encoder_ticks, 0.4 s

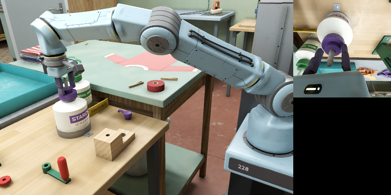R joints 49 56 -35 45 -3 103 -31, 381 -590 162, 0 1 -100, 97 25 0, 51. Torso joints 418. Base. Camera 844 51 475, -75 -51 -43, -55 84 -4
2611,2686,1648,2566,2009,3217,1700,51,418,0,0,2048

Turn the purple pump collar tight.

2633,2633,1756,2643,1947,3145,1321,51,418,0,0,2048
